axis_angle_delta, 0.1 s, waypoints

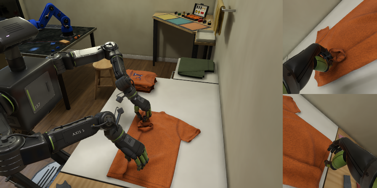R 598 -147 94, 0 -1 -100, 100 -5 0, 35, tips 15 22 124, 21 72 125, 4 72 125, -13 73 122, -28 75 109. L 545 158 44, -2 0 -100, -100 5 2, 0, tips 16 -45 121, 21 -59 124, 4 -57 124, -13 -57 122, -28 -58 110. Base. Camera 771 -657 776, -22 80 -56, 97 26 -2

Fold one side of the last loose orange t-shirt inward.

right position: 0.0 0.0 0.0; gripper: 3.5; thumb: 0.0 0.0 0.0; index: 0.0 -0.1 0.0; middle: 0.0 0.0 0.0; ring: 0.0 -0.1 0.0; little: 0.0 -0.1 0.0
left position: 0.8 0.3 1.4; rotation: 0.09 -0.39 -0.92 0.1; thumb: 0.1 -0.7 -0.3; index: 0.0 0.8 -0.2; middle: 0.0 0.1 0.0; ring: 0.0 0.0 0.0; little: 0.0 0.0 0.0
base: -0.1 0.0 0.0
